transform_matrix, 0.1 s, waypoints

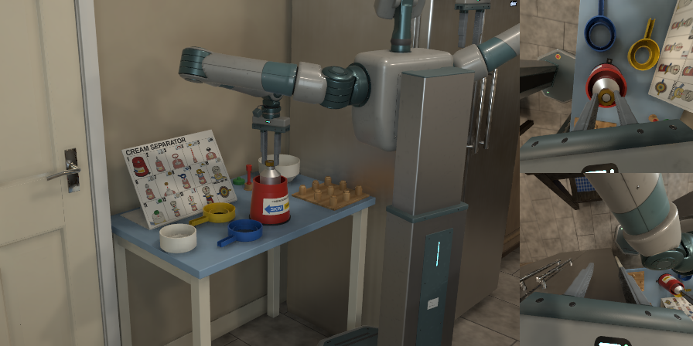R 132 -396 619, 0 0 -100, 0 100 0, 60. L 400 263 210, 1 0 -100, 84 54 1, 37. Base. Camera -1439 1388 883, 82 -48 -32, -51 -86 0
right matrix: -1.000 0.000 -0.004 0.132 0.000 1.000 0.002 -0.396 0.004 0.002 -1.000 0.619; gripper: 0.060
left matrix: -0.537 0.844 0.007 0.400 0.844 0.537 0.005 0.263 0.000 0.008 -1.000 0.210; gripper: 0.037
base: 0.000 0.000 0.000

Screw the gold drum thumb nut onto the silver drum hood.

right matrix: -1.000 0.000 -0.001 0.132 0.000 1.000 0.001 -0.395 0.001 0.001 -1.000 0.619
left matrix: -0.430 0.903 0.007 0.400 0.903 0.430 0.004 0.263 0.001 0.008 -1.000 0.211; gripper: 0.048
